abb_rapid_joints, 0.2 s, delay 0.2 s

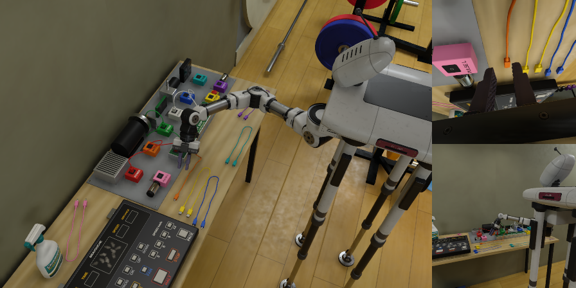R joints 31 80 -81 94 102 -73 140, 738 269 941, -10 55 -83, -98 -18 0, 23. Torso joints 647. Base. Camera 209 1309 2415, 23 -62 -75, -92 -39 4
MoveAbsJ [30.7,80.2,-80.9,94.5,102.0,-72.9,140.1], vmax, fine, tool0;
g_MoveTo 22.7;
Set_torso [647.0];
Set_base [0.0,0.0,0.0];

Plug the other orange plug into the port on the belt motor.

MoveAbsJ [31.1,73.5,-83.6,100.2,93.9,-58.0,152.9], vmax, fine, tool0;
Set_torso [646.0];
Set_base [-0.1,0.2,0.0];
